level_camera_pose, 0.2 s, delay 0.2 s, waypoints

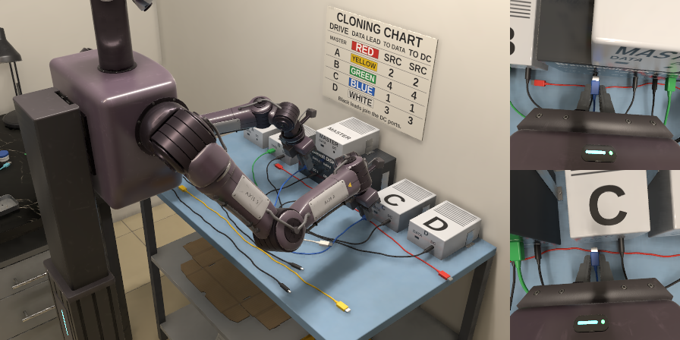R 306 957 1343, 33 91 25, 60 0 -80, 15. L 151 911 1550, 34 91 25, 60 0 -80, 15. Base. Camera 995, -1 52 86, 100 1 0
R576739586533591525560500420015 L538728638534591525560500420015 B500500500

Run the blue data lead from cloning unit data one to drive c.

R578739587533591525560500420000 L539728639534591525560500420000 B501500500
